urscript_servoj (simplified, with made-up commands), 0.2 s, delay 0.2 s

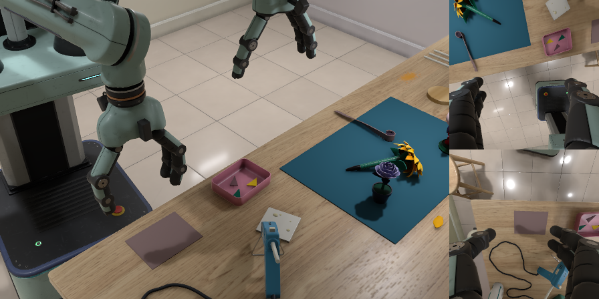R joints -21 63 2 47 -48 89 -96, 750 5 138, 8 1 -100, -13 99 0, 105, tips 0 -68 177, 15 60 178, -15 60 178. L joints -4 28 -16 77 -38 86 58, 630 383 228, 0 0 -100, 0 -100 0, 152, tips 0 92 177, 15 -91 178, -15 -91 178. Torso joints 402. Camera 1374 -239 745, -65 43 -62, 55 84 1
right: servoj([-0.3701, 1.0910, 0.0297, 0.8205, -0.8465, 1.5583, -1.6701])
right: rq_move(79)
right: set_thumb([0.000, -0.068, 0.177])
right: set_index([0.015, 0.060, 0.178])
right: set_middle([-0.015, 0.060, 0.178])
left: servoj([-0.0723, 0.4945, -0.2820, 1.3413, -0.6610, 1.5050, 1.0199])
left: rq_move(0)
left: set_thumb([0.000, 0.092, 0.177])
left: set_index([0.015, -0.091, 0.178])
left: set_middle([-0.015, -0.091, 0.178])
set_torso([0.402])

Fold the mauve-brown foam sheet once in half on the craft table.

right: servoj([-0.3794, 1.1847, 0.0365, 0.7395, -0.8425, 1.5320, -1.6702])
right: rq_move(129)
right: set_thumb([0.000, -0.054, 0.177])
right: set_index([0.015, 0.042, 0.178])
right: set_middle([-0.015, 0.042, 0.178])
left: servoj([-0.0719, 0.4953, -0.2819, 1.3399, -0.6609, 1.5069, 1.0186])
